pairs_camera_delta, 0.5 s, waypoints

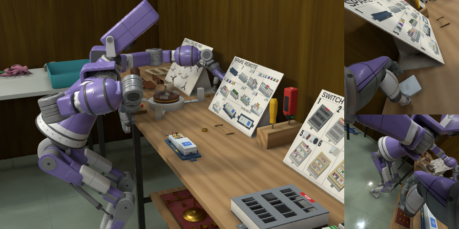R -165 67 1490, 3 94 34, -27 -32 91, 0, tips 18 42 104, 20 51 106, 7 44 63, -10 43 56. L 270 -112 2219, 4 94 33, -78 -17 60, 66, tips 15 -7 124, 23 -87 126, 6 -87 125, -10 -41 66. Base. Camera 696, -3 -94 -34

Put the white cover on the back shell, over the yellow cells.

R: position x=+0 y=+0 z=+0 thumb thumb_x=+1 thumb_y=+5 thumb_z=-3 index index_x=+1 index_y=-5 index_z=-3 middle middle_x=+0 middle_y=+0 middle_z=+4 ring ring_x=+0 ring_y=-1 ring_z=+4 | L: position x=+1 y=+12 z=+5 rotation rx=+0.1 ry=-0.1 rz=+0.0 grip=-1 thumb thumb_x=+0 thumb_y=+0 thumb_z=+0 index index_x=+1 index_y=+0 index_z=+0 middle middle_x=+0 middle_y=+0 middle_z=+0 | base forward=+0 left=+0 turn_left=+0.0
